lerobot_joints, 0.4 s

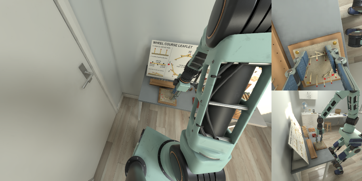R joints -33 29 -26 121 22 34 -114, 429 75 47, 0 0 -100, -96 -27 0, 46. Torso joints 327. Camera -18 168 649, 48 26 -84, 47 -88 0
{"j1.pos": -33.2, "j2.pos": 29.4, "j3.pos": -26.2, "j4.pos": 121.4, "j5.pos": 22.3, "j6.pos": 33.9, "j7.pos": -114.3, "grip.pos": 33, "t1.pos": 326.5}

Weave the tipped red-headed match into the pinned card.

{"j1.pos": -32.8, "j2.pos": 29.9, "j3.pos": -25.6, "j4.pos": 121.5, "j5.pos": 22.7, "j6.pos": 33.2, "j7.pos": -114.6, "grip.pos": 30, "t1.pos": 326.5}
